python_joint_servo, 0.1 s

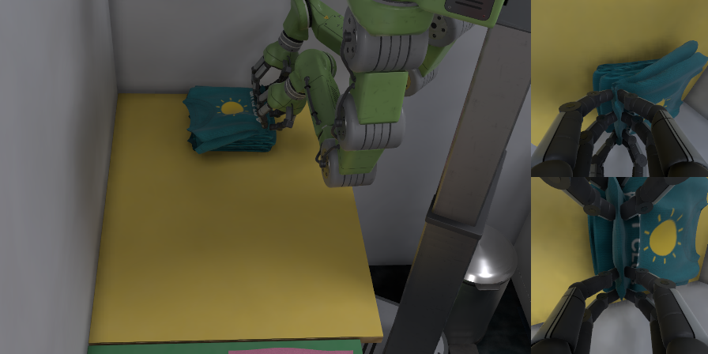R joints 18 -19 24 93 165 104 101, 445 -240 92, 30 22 -93, 82 43 36, 1, tips 16 -6 147, 18 12 147, -18 12 146, -18 -6 145. L joints -58 -4 14 87 134 89 57, 393 -142 93, 47 -14 -87, 82 43 37, 1, tips 19 2 147, 18 -16 146, -18 -8 148, -18 9 147. Torso joints 833. Base. Camera -104 1206 1293, 24 -67 -70, -92 -40 6
right.servo_j([0.323, -0.324, 0.417, 1.628, 2.880, 1.810, 1.768])
right.gripper.move(0.001)
right.move_thumb(0.016, -0.006, 0.147)
right.move_index(0.018, 0.012, 0.147)
right.move_middle(-0.018, 0.012, 0.146)
right.move_ring(-0.018, -0.006, 0.145)
left.servo_j([-1.005, -0.069, 0.244, 1.515, 2.343, 1.550, 0.994])
left.gripper.move(0.001)
left.move_thumb(0.019, 0.002, 0.147)
left.move_index(0.018, -0.016, 0.146)
left.move_middle(-0.018, -0.008, 0.148)
left.move_ring(-0.018, 0.009, 0.147)
torso.move(0.833)
base.move(0.000, 0.000, 0.000)

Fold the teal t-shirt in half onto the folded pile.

right.servo_j([0.322, -0.327, 0.418, 1.631, 2.879, 1.809, 1.774])
right.gripper.move(0.000)
right.move_thumb(0.018, 0.027, 0.125)
right.move_index(0.018, -0.032, 0.115)
right.move_middle(-0.018, -0.031, 0.116)
right.move_ring(-0.018, 0.033, 0.115)
left.servo_j([-1.001, -0.068, 0.244, 1.514, 2.350, 1.551, 0.985])
left.gripper.move(0.000)
left.move_thumb(0.019, -0.030, 0.124)
left.move_index(0.018, 0.028, 0.117)
left.move_middle(-0.018, 0.039, 0.111)
left.move_ring(-0.018, -0.035, 0.113)
